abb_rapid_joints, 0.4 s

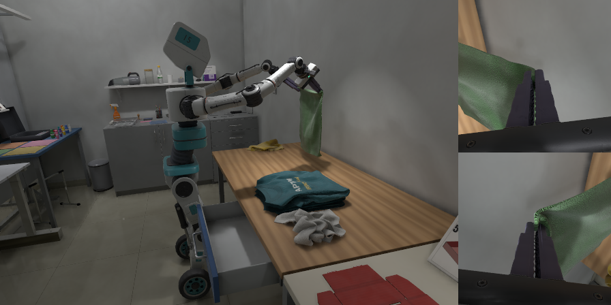R joints 99 31 -65 54 -102 65 112, 769 -229 1261, 75 30 -59, -65 16 -75, 3. L joints 108 4 -83 42 75 -59 -49, 774 15 1258, 76 -23 -60, 63 10 77, 4. Torso joints 396. Base. Camera -79 -1556 1381, 22 93 -29, 97 -24 -5
T_ROB_R: MoveAbsJ [99.1,30.9,-64.7,53.6,-101.7,64.5,112.3], vmax, fine, tool0;
T_ROB_R: g_MoveTo 3.4;
T_ROB_L: MoveAbsJ [107.7,3.9,-83.2,41.6,75.1,-59.3,-48.7], vmax, fine, tool0;
T_ROB_L: g_MoveTo 3.7;
Set_torso [396.4];
Set_base [0.0,0.0,0.0];

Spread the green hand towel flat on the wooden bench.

T_ROB_R: MoveAbsJ [99.3,31.0,-64.9,53.6,-102.1,64.9,112.5], vmax, fine, tool0;
T_ROB_R: g_MoveTo 5.0;
T_ROB_L: MoveAbsJ [107.7,4.2,-83.4,41.9,74.8,-59.3,-48.2], vmax, fine, tool0;
T_ROB_L: g_MoveTo 5.2;
